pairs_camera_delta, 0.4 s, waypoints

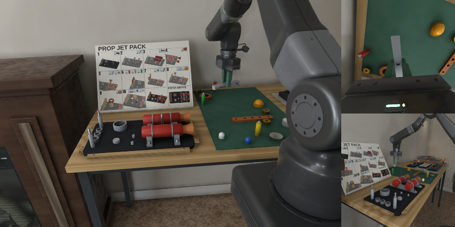R 254 -139 1012, 4 89 46, 44 39 -81, 19. Camera 1229, -4 -89 -45

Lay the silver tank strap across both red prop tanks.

position x=-100 y=+39 z=-92 rotation rx=-1.3 ry=-22.6 rz=-11.6 grip=-19
